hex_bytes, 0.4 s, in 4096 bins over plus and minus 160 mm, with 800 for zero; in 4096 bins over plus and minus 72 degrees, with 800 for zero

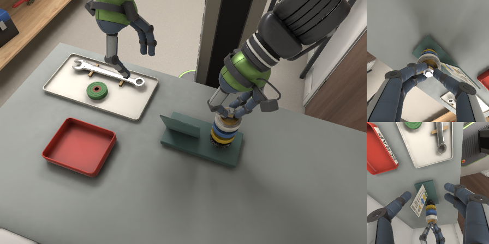R -83 413 418, 26 96 -14, 48 0 88, 66, tips 0 -42 145, 12 41 147, -12 41 147. L 125 431 302, 2 100 2, -94 3 -33, 9, tips 0 17 144, 12 -10 145, -12 -9 145. Base. Camera 596, 5 85 53, 100 -5 0

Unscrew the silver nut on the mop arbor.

7FF7FE8018008008007AE8008008008008008008008008007FF8058018047FD812E578008AD83980079981B8007B3819801801802
